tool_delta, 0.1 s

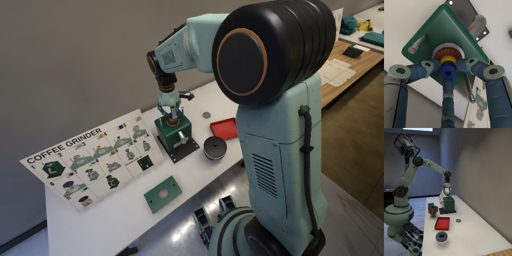R -92 480 433, 1 100 1, -61 1 -79, 28, tips 0 -22 146, 19 11 146, -18 11 146. Base. Head -22 53. Camera 1453, 0 80 60, 100 0 0

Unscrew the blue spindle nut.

R501501500500500560502t500499500i501501500m498501500 B500500500
